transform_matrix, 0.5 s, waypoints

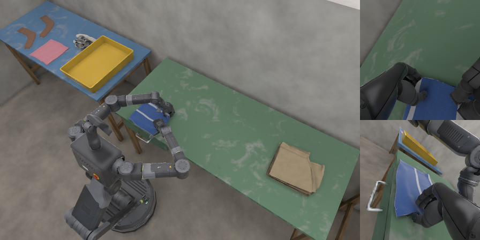R 487 -77 822, 12 25 -96, 41 87 28, 21, tips 15 22 125, 21 59 126, 4 55 126, -12 56 122, -28 66 110. L 623 -76 817, -16 7 -98, -69 70 17, 21, tips 15 -29 124, 21 -64 125, 4 -65 125, -13 -61 122, -28 -63 109. Base. Camera -178 -887 2458, 42 36 -83, 58 -81 -6
right matrix: -0.904 0.410 0.123 0.487 0.428 0.867 0.255 -0.077 -0.002 0.283 -0.959 0.822; gripper: 0.021; thumb: 0.015 0.022 0.125; index: 0.021 0.059 0.126; middle: 0.004 0.055 0.126; ring: -0.012 0.056 0.122; little: -0.028 0.066 0.110
left matrix: -0.703 -0.692 -0.164 0.623 -0.708 0.702 0.071 -0.076 0.066 0.166 -0.984 0.817; gripper: 0.021; thumb: 0.015 -0.029 0.124; index: 0.021 -0.064 0.125; middle: 0.004 -0.065 0.125; ring: -0.013 -0.061 0.122; little: -0.028 -0.063 0.109
base: 0.000 0.000 0.000

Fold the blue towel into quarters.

right matrix: -0.904 0.408 0.128 0.489 0.427 0.863 0.270 -0.071 0.000 0.298 -0.954 0.817; gripper: 0.000; thumb: 0.015 0.035 0.125; index: 0.021 0.047 0.125; middle: 0.004 0.047 0.125; ring: -0.012 0.047 0.121; little: -0.028 0.054 0.110
left matrix: -0.702 -0.691 -0.170 0.619 -0.709 0.701 0.077 -0.071 0.066 0.175 -0.982 0.816; gripper: 0.000; thumb: 0.015 -0.037 0.124; index: 0.021 -0.055 0.125; middle: 0.004 -0.056 0.125; ring: -0.013 -0.050 0.122; little: -0.028 -0.053 0.109
